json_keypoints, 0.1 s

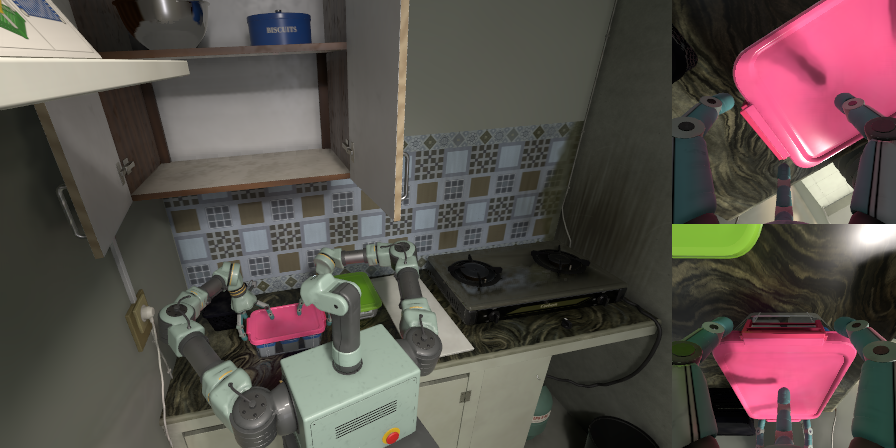R 539 -106 965, 4 21 -98, -75 65 10, 123, tips 0 -70 146, 60 35 147, -60 35 147. L 588 134 969, -4 -20 -98, -19 -96 21, 124, tips 0 70 147, 60 -34 147, -61 -35 147. Base. Camera -496 231 1864, 83 -35 -43, -41 -91 -4
{"right": {"points": [534.2, -131.2, 1082.6, 593.3, -153.1, 957.9, 485.6, -59.6, 972.9], "thumb": [0.0, -70.1, 146.4], "index": [60.3, 34.6, 146.7], "middle": [-60.2, 34.6, 146.5]}, "left": {"points": [593.2, 158.4, 1086.6, 574.6, 65.3, 983.9, 601.5, 203.1, 954.3], "thumb": [0.0, 70.0, 146.9], "index": [60.1, -34.5, 146.5], "middle": [-60.5, -35.1, 146.8]}, "base": [0.0, 0.0, 0.000]}

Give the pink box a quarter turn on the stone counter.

{"right": {"points": [541.2, -121.0, 1079.2, 601.8, -138.2, 954.3, 486.9, -53.3, 969.5], "thumb": [0.0, -69.4, 146.4], "index": [60.7, 34.7, 146.6], "middle": [-60.9, 34.6, 146.4]}, "left": {"points": [575.5, 147.6, 1079.0, 563.2, 53.2, 976.5, 580.5, 193.0, 946.8], "thumb": [0.0, 70.2, 146.8], "index": [60.5, -34.6, 146.4], "middle": [-60.7, -34.5, 146.7]}, "base": [0.1, 0.2, 0.000]}
